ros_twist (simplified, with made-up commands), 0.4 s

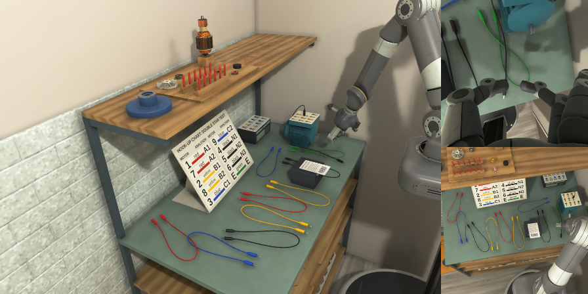R 462 -298 107, 31 -19 -93, -31 -95 10, 20, tips 0 -23 157, 30 124 158, 0 21 160, -30 122 159. Base. Camera 160 1200 910, 47 -73 -49, -86 -51 -6

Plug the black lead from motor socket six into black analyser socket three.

twist: {linear: {x: -0.083, y: 0.066, z: -0.078}, angular: {x: 0.31, y: 0.67, z: -0.02}}
gripper: {position: 0.020}
thumb: {thumb_x: 0.000, thumb_y: 0.000, thumb_z: 0.000}
index: {index_x: 0.000, index_y: 0.000, index_z: 0.000}
middle: {middle_x: 0.000, middle_y: 0.000, middle_z: 0.000}
ring: {ring_x: 0.000, ring_y: 0.000, ring_z: 0.000}
cmd_vel: {linear: {x: 0.000, y: 0.000}, angular: {z: 0.000}}
